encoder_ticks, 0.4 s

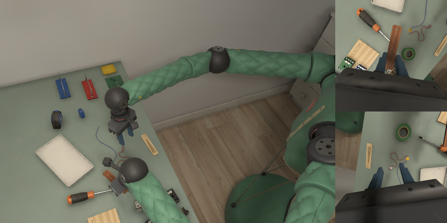R joints 86 -16 -78 53 -90 98 78, 773 405 938, -19 5 -98, 16 99 2, 45. L joints 65 85 -62 112 -94 74 11, 689 584 931, 33 -10 -94, -26 -96 1, 24. Torso joints 571. Camera 390 992 1988, 22 -59 -78, -89 -44 8
3026,1866,1157,2649,1023,3168,2935,45,2792,3020,1340,3317,975,2886,2172,24,571

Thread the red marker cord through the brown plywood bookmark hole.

3034,1869,1095,2698,937,3091,2698,45,2791,3022,1341,3315,976,2885,2167,18,571
